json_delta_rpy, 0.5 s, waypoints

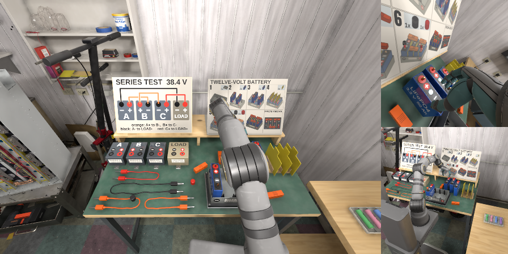R 583 20 165, 0 1 -100, 23 -97 -1, 44, tips 13 11 105, 18 68 106, 3 68 106. Base. Camera 24 169 689, 75 9 -65, 12 -99 0

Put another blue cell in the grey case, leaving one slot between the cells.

{"arm": {"position": {"x": 4.9, "y": -14.8, "z": -33.3}, "rotation": {"roll": -0.1, "pitch": 0.0, "yaw": -9.4}, "grip": 0.53, "index": {"index_x": 0.0, "index_y": -0.1, "index_z": 0.0}, "middle": {"middle_x": 0.0, "middle_y": -0.5, "middle_z": -0.5}}, "base": {"forward": 0.1, "left": 0.0, "turn_left": 0.0}}
